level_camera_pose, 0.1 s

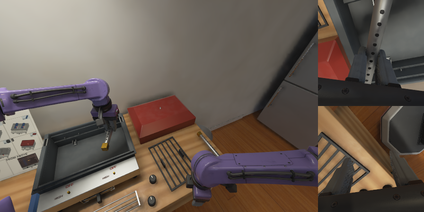R 140 584 171, 1 100 1, -9 1 -100, 65. L -218 473 395, 1 100 0, -100 1 -2, 20. Base. Camera 1443, 0 65 76, 100 0 0
R535646293501600501491501400065 L446618349501600500400501498020 B500500500

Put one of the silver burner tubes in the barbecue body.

L436628349500600500405500468000
